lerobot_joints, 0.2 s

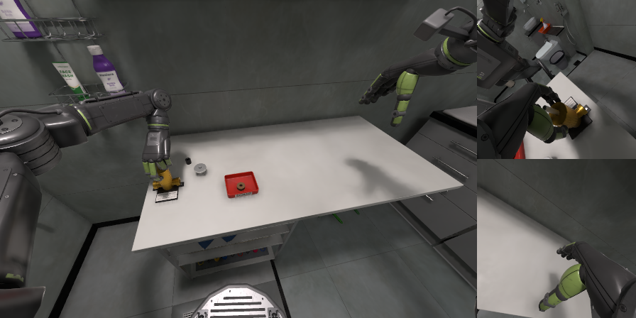R joints 100 66 -59 99 -99 98 -151, 474 -365 307, 0 0 -100, 100 0 0, 96, tips 15 -12 123, 21 106 124, 4 106 125, -13 107 122, -28 104 102. L joints 101 31 -110 65 123 -114 -148, 474 252 94, 0 1 -100, 100 -3 0, 46, tips 15 -14 124, 24 -76 125, 6 -75 125, -10 -42 58, -22 -41 53. Torso joints 305. Camera 105 -3 494, 72 -1 -69, -2 -100 0
{"right_j1.pos": 100.5, "right_j2.pos": 66.2, "right_j3.pos": -59.0, "right_j4.pos": 98.7, "right_j5.pos": -99.4, "right_j6.pos": 97.9, "right_j7.pos": -151.0, "right_grip.pos": 100, "right_thumb_x.pos": 14.9, "right_thumb_y.pos": -12.0, "right_thumb_z.pos": 123.1, "right_index_x.pos": 21.1, "right_index_y.pos": 105.6, "right_index_z.pos": 124.2, "right_middle_x.pos": 4.0, "right_middle_y.pos": 106.3, "right_middle_z.pos": 125.3, "right_ring_x.pos": -12.5, "right_ring_y.pos": 106.7, "right_ring_z.pos": 121.6, "right_little_x.pos": -28.1, "right_little_y.pos": 104.4, "right_little_z.pos": 102.2, "left_j1.pos": 101.3, "left_j2.pos": 31.3, "left_j3.pos": -109.8, "left_j4.pos": 65.1, "left_j5.pos": 123.4, "left_j6.pos": -113.8, "left_j7.pos": -147.5, "left_grip.pos": 48, "left_thumb_x.pos": 14.9, "left_thumb_y.pos": -14.3, "left_thumb_z.pos": 124.2, "left_index_x.pos": 24.0, "left_index_y.pos": -76.1, "left_index_z.pos": 125.4, "left_middle_x.pos": 6.4, "left_middle_y.pos": -74.9, "left_middle_z.pos": 125.1, "left_ring_x.pos": -9.8, "left_ring_y.pos": -42.1, "left_ring_z.pos": 58.1, "left_little_x.pos": -21.8, "left_little_y.pos": -41.3, "left_little_z.pos": 52.9, "t1.pos": 304.7}

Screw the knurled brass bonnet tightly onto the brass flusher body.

{"right_j1.pos": 100.5, "right_j2.pos": 66.2, "right_j3.pos": -59.0, "right_j4.pos": 98.7, "right_j5.pos": -99.4, "right_j6.pos": 97.9, "right_j7.pos": -151.0, "right_grip.pos": 100, "right_thumb_x.pos": 14.9, "right_thumb_y.pos": -12.0, "right_thumb_z.pos": 123.1, "right_index_x.pos": 21.1, "right_index_y.pos": 105.6, "right_index_z.pos": 124.3, "right_middle_x.pos": 3.9, "right_middle_y.pos": 106.3, "right_middle_z.pos": 125.3, "right_ring_x.pos": -12.6, "right_ring_y.pos": 106.7, "right_ring_z.pos": 121.6, "right_little_x.pos": -28.2, "right_little_y.pos": 104.3, "right_little_z.pos": 102.2, "left_j1.pos": 100.9, "left_j2.pos": 32.1, "left_j3.pos": -109.1, "left_j4.pos": 64.4, "left_j5.pos": 125.1, "left_j6.pos": -112.9, "left_j7.pos": -143.2, "left_grip.pos": 68, "left_thumb_x.pos": 14.9, "left_thumb_y.pos": -4.3, "left_thumb_z.pos": 124.2, "left_index_x.pos": 24.0, "left_index_y.pos": -88.1, "left_index_z.pos": 125.4, "left_middle_x.pos": 6.4, "left_middle_y.pos": -87.9, "left_middle_z.pos": 125.1, "left_ring_x.pos": -9.8, "left_ring_y.pos": -42.1, "left_ring_z.pos": 61.1, "left_little_x.pos": -21.8, "left_little_y.pos": -40.3, "left_little_z.pos": 53.9, "t1.pos": 304.7}
